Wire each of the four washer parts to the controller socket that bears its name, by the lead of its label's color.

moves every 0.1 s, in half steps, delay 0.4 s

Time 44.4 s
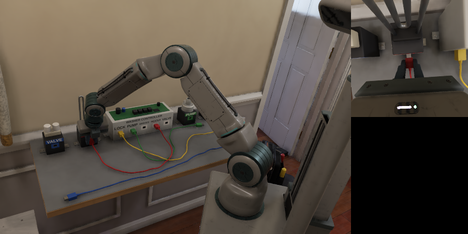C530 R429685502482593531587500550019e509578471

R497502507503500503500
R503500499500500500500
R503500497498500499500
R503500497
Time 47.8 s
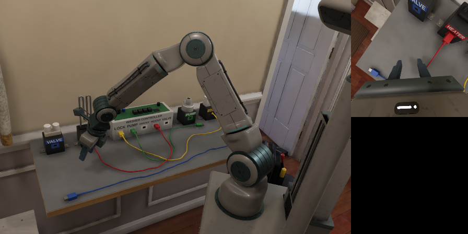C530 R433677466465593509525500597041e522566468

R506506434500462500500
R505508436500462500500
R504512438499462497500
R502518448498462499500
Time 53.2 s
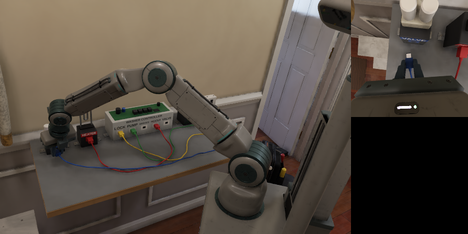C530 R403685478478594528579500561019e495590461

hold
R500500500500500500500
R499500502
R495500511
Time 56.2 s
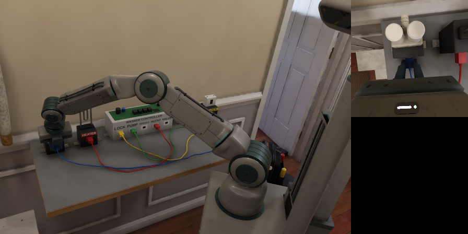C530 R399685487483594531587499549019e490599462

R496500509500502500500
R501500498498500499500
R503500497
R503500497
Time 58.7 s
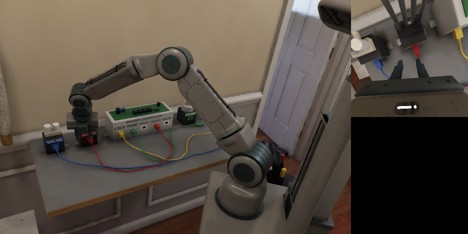C530 R430676497493596527598501519035e511575468

R600500556491532500500
R600500556491532500500
R601500554492532503500
R601500554492532503500e554482522
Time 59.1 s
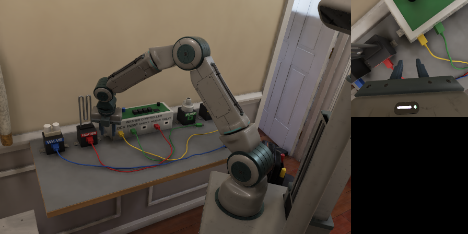C530 R452677509499598522600502495035e523568472

R601500554492532503500e553486524
R600502556492532503500e551490523
R598502555492532503500e550492520
R598500555494532504500e550494520
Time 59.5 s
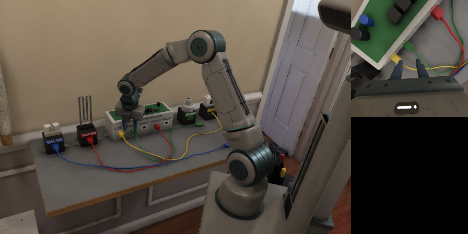C530 R473676520502599516596503472035e534564476

R600500556494532504500
R600500556493534506500
R598500555493532506500
R597500557495532506500
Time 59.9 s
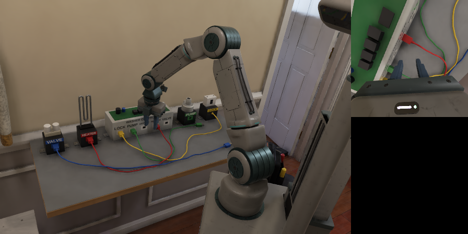C530 R494677532502600510587503451035e544562480

R598500555495532506500
R597500557495532506500
R597500557497532507500
R597502557497532507500e551514528
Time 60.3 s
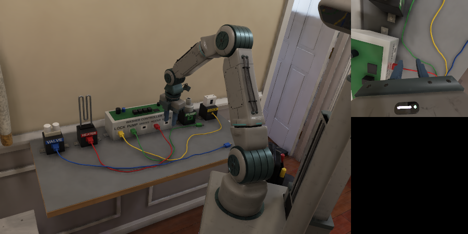C530 R515677543500600505573504432035e554562485

R594504558497532507500e550520529
R578514555497532507500e540526533
R556524550497532507500e528528535
R527526537499528506500e515524529
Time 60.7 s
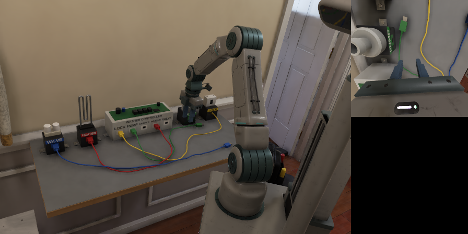C530 R533677554496600502557504418035e561563488

R508524521500524504500
R499514508501514503500
hold
hold
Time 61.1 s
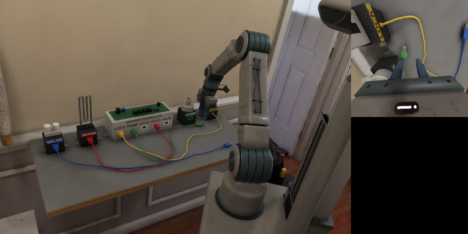C530 R550680566490599501533505406035e571570496

hold
R495518502500502500500
R494538504
R494550504
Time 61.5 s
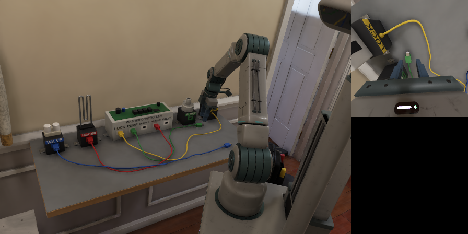C530 R550683568488599503525505403035e571571498

R495544502
R497532501
R497518501
R500508500
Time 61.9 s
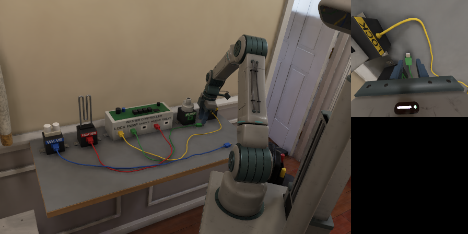C530 R549689568488599502524505403035e570574501

hold
hold
R500500500500500500465
hold
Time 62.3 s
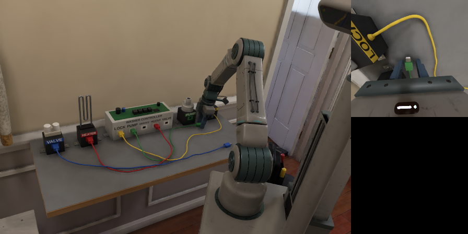C530 R549694569488599503524505403035e569576503

hold
hold
hold
hold
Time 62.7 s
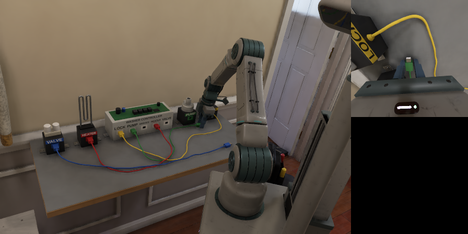C530 R549694569488599503524505403019e569576503

R501498492500492500500
R506496483500482500500
R511494476500472500500
R512496473500464500500
R509500475500462500500
R506502483500464500500
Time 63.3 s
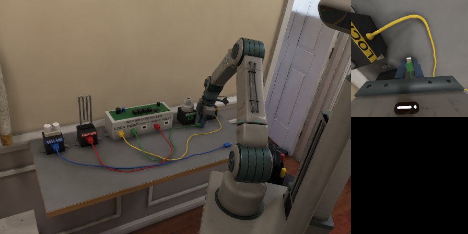C530 R549694567488599502530505405019e570575502

R502504490498474499500
R502504496498486499521
Re510504502
hold
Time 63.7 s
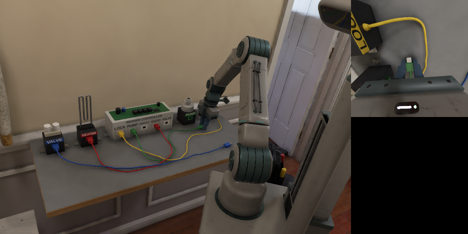C530 R551693562488599499554506416019e574574501

hold
R498498499
R496488498504500495500
R494476495507500490500
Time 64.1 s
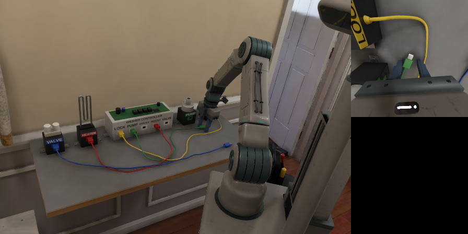C530 R552694562489599498559505419040e575575501

R488468492512500479500
R487470490515500472500
R484470491519500469500
R484472491519502467500
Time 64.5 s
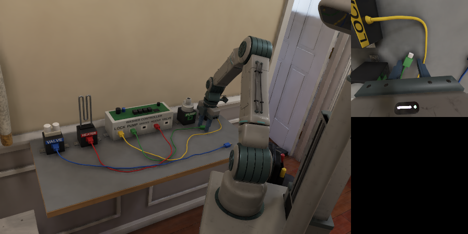C530 R551691561492600500559505419040e573572499

R488476492517502468500
R491484496515500472500
R496490498510500483500
hold
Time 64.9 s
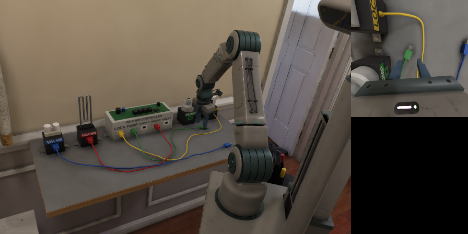C530 R548685559513598512559502419040e557566491

hold
hold
R503502503501514503503
R508502506501528507500
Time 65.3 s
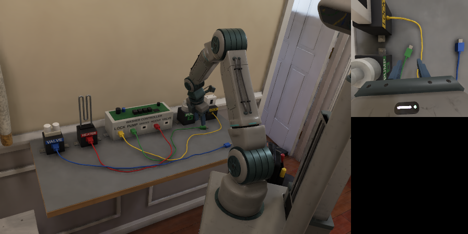C530 R546683559526595519559500419040e549565487

R513506510502536510500
R517508512504536511500
R513512510504536511500
R511516509504534511500
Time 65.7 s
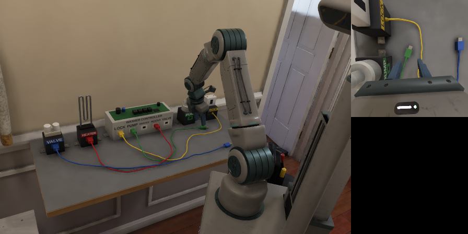C530 R547683559526595517551502414043e548566488

R508518506503530508500
R506518505504526506500
R505524502
R505532502501504503500
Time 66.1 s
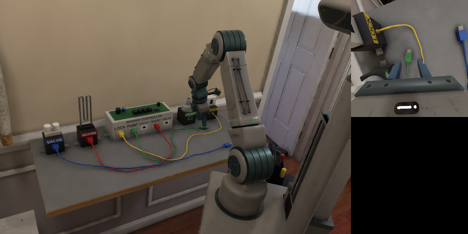C530 R550686562522597513527507404043e549568491

R505528502e505514518
R504518502e506508511
hold
R500502500
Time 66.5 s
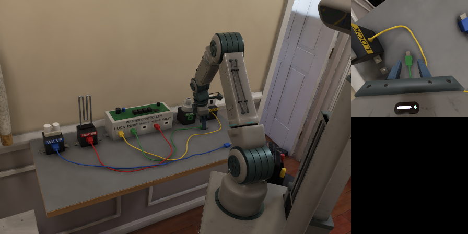C530 R551691563521597512515509402043e548571494

R500500500500500500460
R500500500500500500460
R500498500500500500462
R500500500
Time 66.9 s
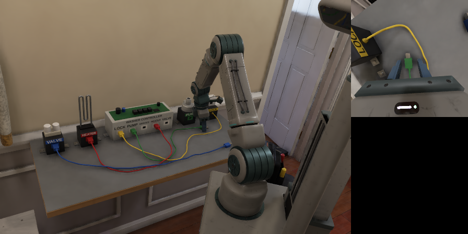C530 R552693563521597512515509402043e549572495

hold
hold
hold
R500496500
R498492499500498500500
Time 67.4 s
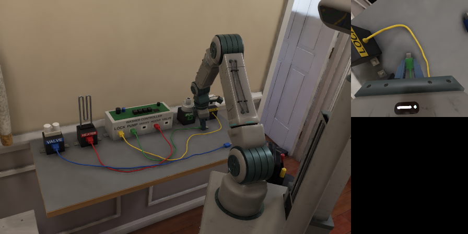C530 R552693563521597512515509402019e549572495

R497486497500488500500
R497484497500476500500
R497480497500468500500
R495478496500464500500
R494476495500460500500
R494476493500460500500
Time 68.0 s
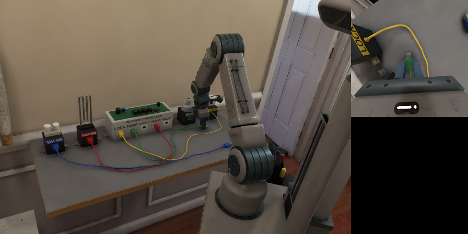C530 R551691562520597514521509403019e550570494

R497478492500460500500
R494478493500460500500
R495478491498460499500
R495478491498462499500
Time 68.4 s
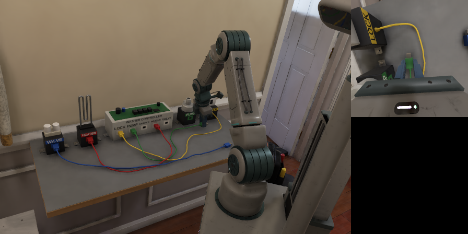C530 R550687562516597519546509412019e555566490

R494480489500462500500e535484485
R492480488500460500500
R494482484500460500500
R493486481500460500500
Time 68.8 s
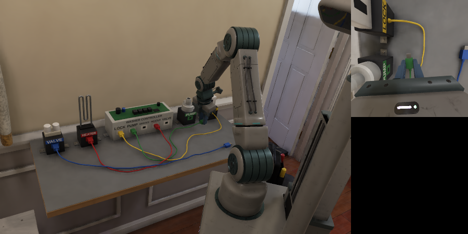C530 R550683560511597522567509426019e559563487

R492494479499460502500
R490504482497460501500
R488510492498460499500
R486516502500460500500
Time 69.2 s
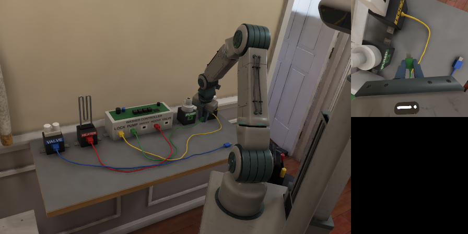C530 R548678557504597524587509451019e567559483

R484516510500462500500
R485516513500462500500
R484516515500460500500
R487514514500460500500
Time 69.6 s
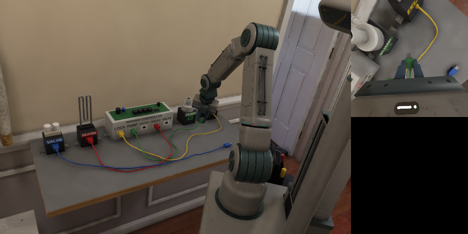C530 R546679554498597524596508475019e571559483

R489512515500460500500e534524526
R490512513500460500500e537524525
R491510511500460500500e536524523
R492508507502462501500e533522519
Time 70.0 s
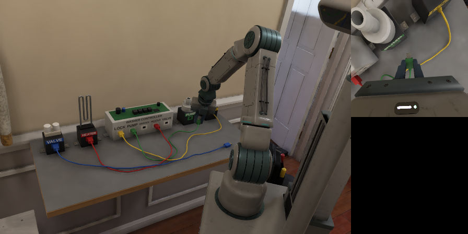C530 R543682557491597522599508507019e577564489

R494504504500466500500
R497502501500472500500
R497500501500484500500
R500500500500494500500
